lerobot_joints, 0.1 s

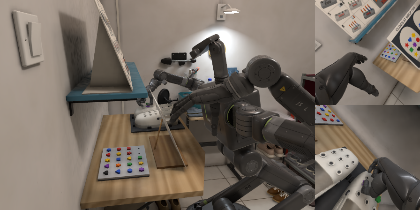R joints 121 109 -88 128 92 -67 8, 385 -415 97, 7 2 -100, 97 23 7, 14, tips 18 26 106, 18 68 108, 6 43 74, -10 40 66, -21 39 59. L joints 96 104 -34 120 122 -76 -2, 352 362 279, 24 -14 -96, -83 48 -28, 96, tips 15 12 123, 21 -106 124, 4 -106 125, -13 -107 122, -28 -104 102. Torso joints 131. Base. Camera 568 913 514, -19 -94 -29, -98 20 -1
{"right_j1.pos": 121.0, "right_j2.pos": 108.5, "right_j3.pos": -87.6, "right_j4.pos": 128.2, "right_j5.pos": 92.1, "right_j6.pos": -67.0, "right_j7.pos": 7.7, "right_grip.pos": 15, "right_thumb_x.pos": 17.6, "right_thumb_y.pos": 26.3, "right_thumb_z.pos": 105.6, "right_index_x.pos": 17.6, "right_index_y.pos": 67.8, "right_index_z.pos": 108.0, "right_middle_x.pos": 6.2, "right_middle_y.pos": 43.5, "right_middle_z.pos": 74.1, "right_ring_x.pos": -9.6, "right_ring_y.pos": 40.5, "right_ring_z.pos": 65.8, "right_little_x.pos": -21.3, "right_little_y.pos": 38.7, "right_little_z.pos": 59.1, "left_j1.pos": 96.4, "left_j2.pos": 103.7, "left_j3.pos": -34.3, "left_j4.pos": 119.7, "left_j5.pos": 122.1, "left_j6.pos": -76.0, "left_j7.pos": -1.6, "left_grip.pos": 100, "left_thumb_x.pos": 15.0, "left_thumb_y.pos": 12.0, "left_thumb_z.pos": 123.1, "left_index_x.pos": 21.1, "left_index_y.pos": -105.7, "left_index_z.pos": 124.2, "left_middle_x.pos": 4.0, "left_middle_y.pos": -106.2, "left_middle_z.pos": 125.3, "left_ring_x.pos": -12.6, "left_ring_y.pos": -106.9, "left_ring_z.pos": 121.5, "left_little_x.pos": -28.2, "left_little_y.pos": -104.4, "left_little_z.pos": 102.2, "t1.pos": 131.4, "forward.pos": 0.0, "left.pos": 0.0, "turn_left.pos": 0.0}

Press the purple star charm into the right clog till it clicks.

{"right_j1.pos": 119.1, "right_j2.pos": 109.6, "right_j3.pos": -90.5, "right_j4.pos": 128.8, "right_j5.pos": 90.0, "right_j6.pos": -63.0, "right_j7.pos": 7.1, "right_grip.pos": 16, "right_thumb_x.pos": 17.6, "right_thumb_y.pos": 26.0, "right_thumb_z.pos": 106.3, "right_index_x.pos": 17.6, "right_index_y.pos": 67.8, "right_index_z.pos": 108.0, "right_middle_x.pos": 6.3, "right_middle_y.pos": 43.5, "right_middle_z.pos": 74.2, "right_ring_x.pos": -9.6, "right_ring_y.pos": 40.9, "right_ring_z.pos": 65.2, "right_little_x.pos": -21.3, "right_little_y.pos": 38.8, "right_little_z.pos": 59.5, "left_j1.pos": 96.3, "left_j2.pos": 103.3, "left_j3.pos": -34.0, "left_j4.pos": 119.6, "left_j5.pos": 121.8, "left_j6.pos": -76.2, "left_j7.pos": -1.3, "left_grip.pos": 100, "left_thumb_x.pos": 15.0, "left_thumb_y.pos": 12.0, "left_thumb_z.pos": 123.1, "left_index_x.pos": 21.1, "left_index_y.pos": -105.7, "left_index_z.pos": 124.2, "left_middle_x.pos": 4.0, "left_middle_y.pos": -106.2, "left_middle_z.pos": 125.3, "left_ring_x.pos": -12.6, "left_ring_y.pos": -106.9, "left_ring_z.pos": 121.5, "left_little_x.pos": -28.2, "left_little_y.pos": -104.4, "left_little_z.pos": 102.2, "t1.pos": 131.1, "forward.pos": -0.1, "left.pos": 0.0, "turn_left.pos": 0.0}
